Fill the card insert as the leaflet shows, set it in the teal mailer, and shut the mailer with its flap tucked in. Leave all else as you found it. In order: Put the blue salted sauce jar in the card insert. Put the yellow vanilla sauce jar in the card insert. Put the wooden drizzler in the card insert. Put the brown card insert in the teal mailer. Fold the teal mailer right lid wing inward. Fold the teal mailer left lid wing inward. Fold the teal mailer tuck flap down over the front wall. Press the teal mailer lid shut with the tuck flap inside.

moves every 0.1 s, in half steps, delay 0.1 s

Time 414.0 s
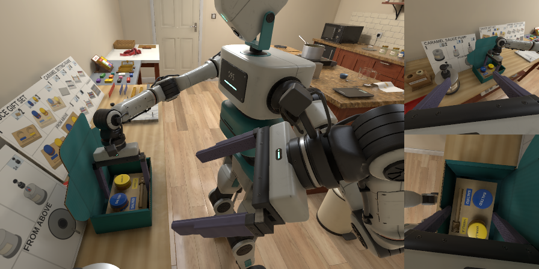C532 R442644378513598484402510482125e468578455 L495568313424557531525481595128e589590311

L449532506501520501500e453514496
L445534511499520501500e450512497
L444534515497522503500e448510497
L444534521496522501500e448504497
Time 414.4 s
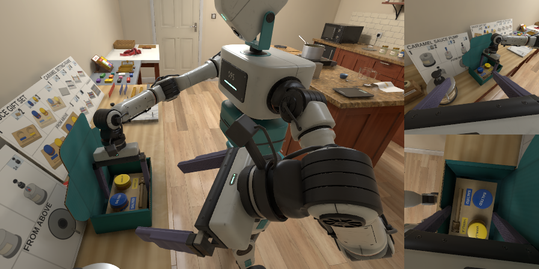C532 R442644378513598484402510482125e468578455 L481577316430556545543482589128e575593310

L442532525494524500500e445500497
L442532528492524500500e443496498
L442532528490524502500e446492498
L444530529489524500500e446486498
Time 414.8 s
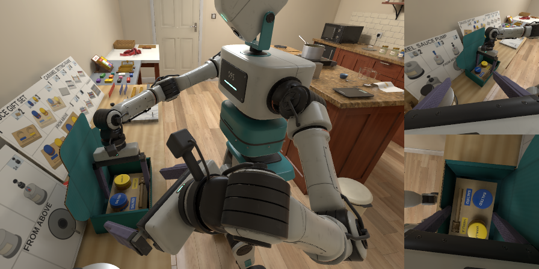C532 R442644378513598484402510482125e468578455 L468584322440559554559487579128e562591309

L447530529487524499500e446482498
L451528528484522499500e450478499
L457526525482522499500e453474499
L459524522482522499500e456470499
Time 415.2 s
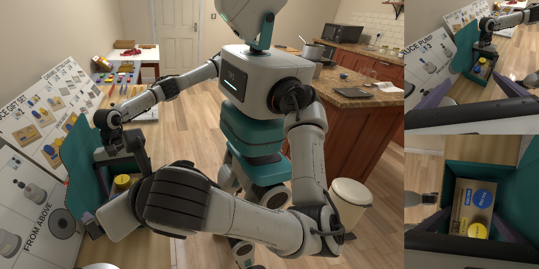C532 R442644378513598484402510482125e468578455 L457591328452567557573495568128e550586309

L462524516482520499500e458470501
L468522510480518497500e463468501
L472520506480518497500e466464501
L476516499479516499500e472464500
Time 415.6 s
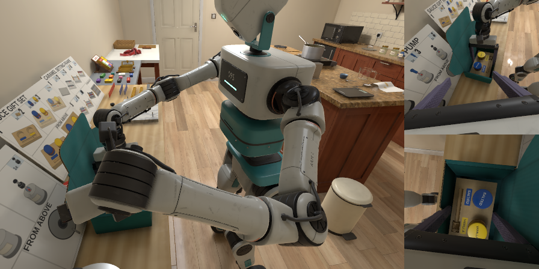C532 R442644378513598484402510482125e468578455 L450596331463576553583502555128e541579309

L479512493477514498500e472464503
R501502501500500500500 L481510490479512496500e472462503
L484510488480512497500e476462502
L487506482480510497500e480466503
